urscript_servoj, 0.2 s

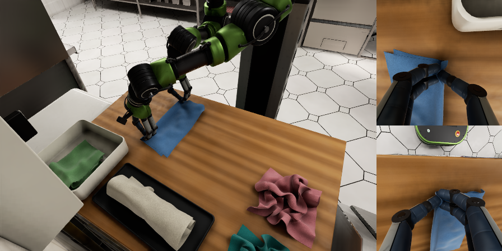R joints -5 -16 125 -26 -101 -95, 381 -208 21, 10 26 -96, -12 96 25, 0, tips 0 -6 142, 12 6 144, -12 6 144. L joints -38 50 32 29 -64 109, 603 -221 22, 9 11 -99, -14 -98 -12, 0, tips 0 5 142, 12 -7 144, -12 -7 145. Torso joints 686. Base. Camera 961 200 600, -57 -39 -72, -49 87 -7
servoj([-0.0911, -0.2755, 2.1833, -0.4551, -1.7587, -1.6648]) # right
rq_move(255) # right
set_thumb([0.000, -0.006, 0.142]) # right
set_index([0.012, 0.006, 0.144]) # right
set_middle([-0.012, 0.006, 0.144]) # right
servoj([-0.6596, 0.8757, 0.5574, 0.5142, -1.1233, 1.9065]) # left
rq_move(255) # left
set_thumb([0.000, 0.005, 0.142]) # left
set_index([0.012, -0.007, 0.144]) # left
set_middle([-0.012, -0.007, 0.145]) # left
set_torso([0.686])
set_base([0.000, 0.000, 0.0000])

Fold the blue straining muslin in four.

servoj([-0.0911, -0.2764, 2.1839, -0.4552, -1.7585, -1.6647]) # right
rq_move(234) # right
set_thumb([0.000, -0.015, 0.145]) # right
set_index([0.012, 0.014, 0.146]) # right
set_middle([-0.012, 0.014, 0.146]) # right
servoj([-0.6590, 0.8723, 0.5663, 0.5130, -1.1279, 1.9091]) # left
set_index([0.012, -0.006, 0.144]) # left
set_base([0.000, 0.000, -0.0001])
